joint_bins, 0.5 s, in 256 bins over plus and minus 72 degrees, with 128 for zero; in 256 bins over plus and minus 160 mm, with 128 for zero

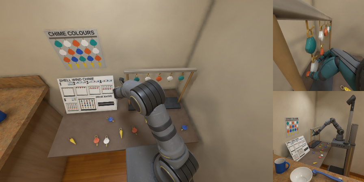R joints -32 36 -4 102 107 -58 12, 564 83 239, 75 -5 -66, -7 -100 0, 23, tips 14 14 104, 13 63 105, 5 36 58. Torso joints 589. Base. Head -7 49. Camera 17 150 819, 66 -8 -75, -12 -99 0

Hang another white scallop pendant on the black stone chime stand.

128 128 128 128 128 128 128 94 128 122 128 128 134 128 128 128 129 128 128 128 128 128 128
